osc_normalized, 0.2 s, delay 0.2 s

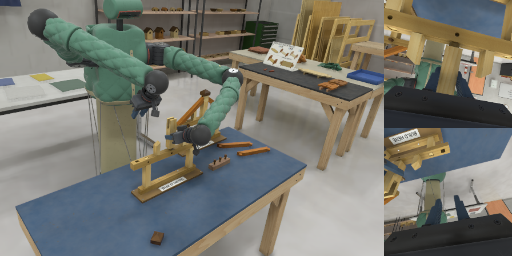R 777 -72 1154, -55 -19 -82, 32 -95 0, 30. L 730 97 1007, -86 -29 -42, 32 -95 0, 35. Base. Camera 1867 -349 1651, -81 39 -44, 40 91 8

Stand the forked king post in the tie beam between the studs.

[0.000, 0.000, 0.000, 0.000, 0.000, 0.000, 0.46, -0.004, -0.002, -0.031, -0.002, -0.006, 0.007, 0.54, 0.000, 0.000, 0.000]
